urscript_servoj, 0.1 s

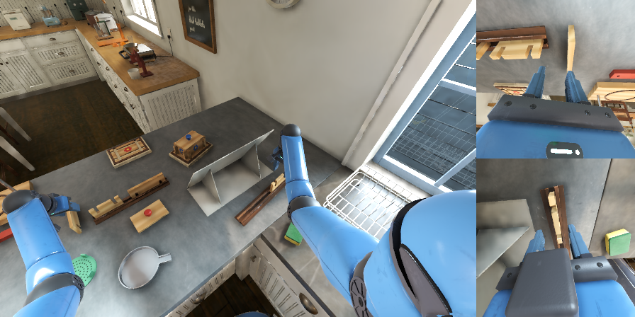R joints 20 38 66 1 -104 43, 614 -408 117, 0 1 -100, -89 -45 0, 50. L joints 26 38 63 9 -77 -21, 690 477 125, 43 4 -90, -9 100 0, 41. Torso joints 816. Base. Head -19 46. Camera 106 -26 827, 66 -22 -72, -32 -95 0
servoj([0.3493, 0.6600, 1.1504, 0.0111, -1.8149, 0.7585]) # right
rq_move(120) # right
servoj([0.4566, 0.6667, 1.0952, 0.1574, -1.3392, -0.3712]) # left
rq_move(145) # left
set_torso([0.816])
set_base([0.000, 0.000, 0.0000])
set_head([-0.3234, 0.8055])

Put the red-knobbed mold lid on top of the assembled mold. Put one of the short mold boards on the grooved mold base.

servoj([0.4381, 0.7015, 1.0408, 0.2355, -1.4188, -0.6351]) # left
rq_move(139) # left
set_base([0.000, 0.000, -0.0001])
